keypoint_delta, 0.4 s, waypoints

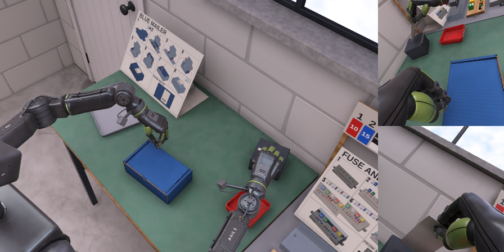R 264 991 695, 39 53 75, 24 -84 48, 0, tips 15 43 123, 20 53 125, 4 52 125, -12 47 120, -27 51 109. L -117 1034 769, -2 99 -14, -98 0 17, 0, tips 15 -45 123, 24 -50 125, 4 -48 124, -13 -51 122, -28 -53 109. Base. Camera 2012, 0 77 64, 100 0 0

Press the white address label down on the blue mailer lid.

R488501501502500499502500499t503520491i500487494m501493497r500500500l500500500 L500500500t500501500i498501499m500499500r500500500l500500500 B500500500
